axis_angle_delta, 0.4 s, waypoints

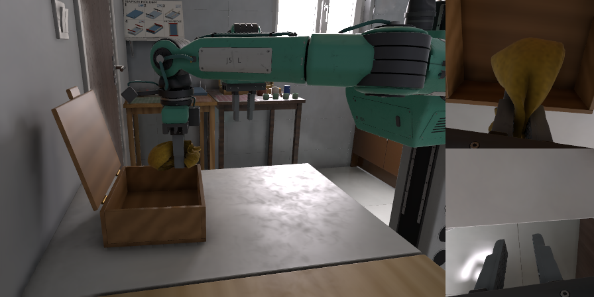R 539 -82 169, 0 -1 -100, 100 -1 0, 30. L 756 120 128, -2 0 -100, -27 -96 1, 12. Base. Camera 866 763 361, -29 -91 -30, -95 30 1

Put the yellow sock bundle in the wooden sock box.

right position: 0.0 0.0 0.0
left position: 4.5 -1.5 -0.4; rotation: 0.02 -0.22 0.98 4.7; gripper: 0.6
base: 0.0 0.0 0.0
